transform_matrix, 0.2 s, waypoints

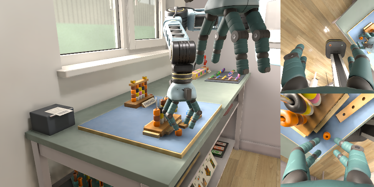R 422 -60 66, 0 0 -100, -100 1 0, 33, tips 19 -25 131, 19 25 131, -19 24 131, -19 -24 131. L 446 186 289, 0 0 -100, 0 -100 0, 112, tips 19 66 131, 19 -66 131, -19 -66 131, -19 66 131. Base. Camera 684 526 337, -21 -94 -26, -97 23 -4
right matrix: -0.014 -1.000 0.000 0.422 -1.000 0.014 0.001 -0.060 -0.001 0.000 -1.000 0.066; gripper: 0.033; thumb: 0.019 -0.025 0.131; index: 0.019 0.025 0.131; middle: -0.019 0.024 0.131; ring: -0.019 -0.024 0.131
left matrix: 1.000 0.000 -0.002 0.446 0.000 -1.000 0.000 0.186 -0.002 0.000 -1.000 0.289; gripper: 0.112; thumb: 0.019 0.066 0.131; index: 0.019 -0.066 0.131; middle: -0.019 -0.066 0.131; ring: -0.019 0.066 0.131
base: 0.000 0.000 0.000

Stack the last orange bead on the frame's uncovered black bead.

right matrix: -0.008 -1.000 -0.002 0.422 -1.000 0.008 0.000 -0.060 0.000 0.002 -1.000 0.064; gripper: 0.034; thumb: 0.019 -0.026 0.131; ring: -0.019 -0.025 0.131
left matrix: 1.000 0.000 -0.001 0.446 0.000 -1.000 0.000 0.186 -0.001 0.000 -1.000 0.289
